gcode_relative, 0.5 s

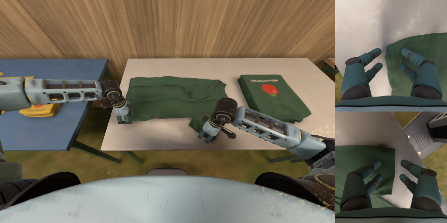R 324 -196 30, 0 0 -100, -78 63 0, 39, tips 19 -28 131, 19 27 131, -19 27 131, -19 -28 131. L 420 218 30, 0 0 -100, 100 0 0, 40, tips 18 28 131, 19 -28 131, -19 -28 131, -19 28 131. Base. Head 0 58. Camera 122 0 572, 53 0 -85, 0 -100 0

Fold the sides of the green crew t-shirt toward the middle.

T1 G91 G1 X-0.1 Y-0.1 Z-8.9 A0.0 B-0.5 C-0.1 S39.8
T2 G91 G1 X0.0 Y0.2 Z-9.0 A0.5 B-0.4 C0.0 S40.4
